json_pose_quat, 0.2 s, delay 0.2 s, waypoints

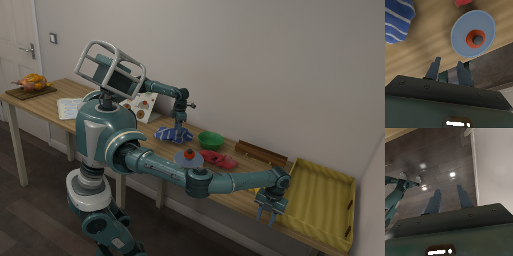R 469 -590 150, -1 0 -100, 44 -90 0, 40. L 435 87 202, 0 0 -100, -18 -98 0, 40. Base. Camera -278 -1100 941, 50 73 -46, 85 -50 13
{"right": {"position": [0.469, -0.590, 0.150], "rotation": [0.001, -0.974, -0.228, 0.004], "gripper": 0.040}, "left": {"position": [0.435, 0.087, 0.202], "rotation": [0.002, -0.996, 0.092, -0.001], "gripper": 0.040}, "base": [0.000, 0.000, 0.000]}

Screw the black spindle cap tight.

{"done": true}
